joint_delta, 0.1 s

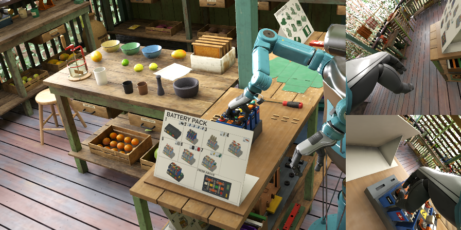R joints 124 32 -113 112 70 -81 103, 524 -149 1034, 0 0 -100, 93 -36 0, 7, tips 18 31 107, 18 62 108, 6 43 74. L joints 6 106 30 105 99 -77 24, 449 431 1196, 0 0 -100, -100 -1 0, 43, tips 15 -18 125, 21 -76 126, 5 -76 126. Torso joints 288. Base. Camera 882 1382 2036, -4 -86 -51, -98 12 -12

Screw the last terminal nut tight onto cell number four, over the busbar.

R496502498503494504501501t500500500i500499500m500500500 L500500500501500500500499t500500500i500500500 B500500500
